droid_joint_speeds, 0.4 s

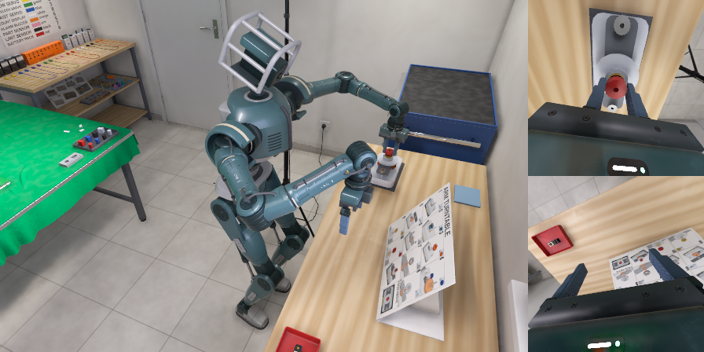R joints 90 44 -64 90 90 -116 46, 487 -252 317, 0 0 -100, 0 100 0, 110. L joints 75 72 -80 96 84 -86 110, 445 417 128, 0 1 -100, -100 7 0, 35. Torso joints 413. Base. Camera 669 -992 1037, -42 67 -61, 86 51 -3

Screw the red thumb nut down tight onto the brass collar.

[0.00, 0.00, 0.00, 0.00, 0.00, 0.00, 0.00, 0.00, 0.03, 0.00, -0.04, 0.01, 0.00, 0.01, -2.20, 0.79, 0.000, 0.000, 0.000, 0.000]
